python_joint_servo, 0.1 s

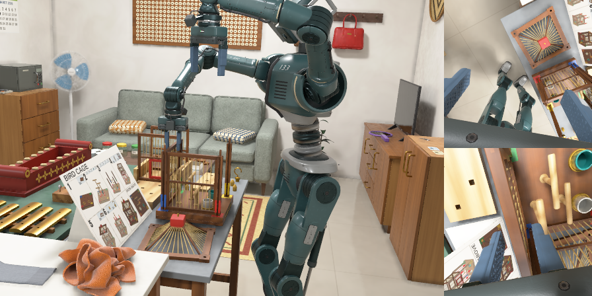R joints 103 20 -125 86 -73 62 -10, 500 -104 260, 0 0 -100, -92 39 1, 34. L joints 147 45 -130 79 -55 102 -127, 460 330 597, 0 0 -100, 48 -88 0, 110. Torso joints 491. Base. Camera 714 1606 689, -23 -94 -24, -97 22 5
right.servo_j([1.806, 0.349, -2.177, 1.494, -1.270, 1.081, -0.174])
right.gripper.move(0.034)
left.servo_j([2.560, 0.780, -2.265, 1.386, -0.956, 1.777, -2.211])
left.gripper.move(0.110)
torso.move(0.491)
base.move(0.000, 0.000, 0.000)

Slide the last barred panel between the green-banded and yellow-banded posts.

right.servo_j([1.823, 0.354, -2.169, 1.503, -1.262, 1.096, -0.175])
left.servo_j([2.560, 0.781, -2.265, 1.387, -0.956, 1.777, -2.211])
